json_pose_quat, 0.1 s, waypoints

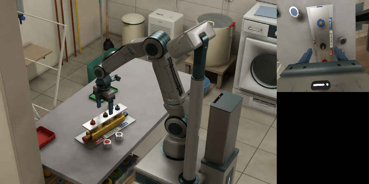R 463 30 133, -1 1 -100, -98 18 1, 76. Base. Camera -638 1404 1387, 46 -70 -55, -84 -55 0
{"arm": {"position": [0.463, 0.030, 0.133], "rotation": [0.002, 0.642, -0.767, -0.005], "gripper": 0.076}, "base": [0.000, 0.000, 0.000]}

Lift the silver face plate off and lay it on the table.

{"arm": {"position": [0.463, 0.030, 0.097], "rotation": [0.002, 0.645, -0.764, -0.005], "gripper": 0.077}}
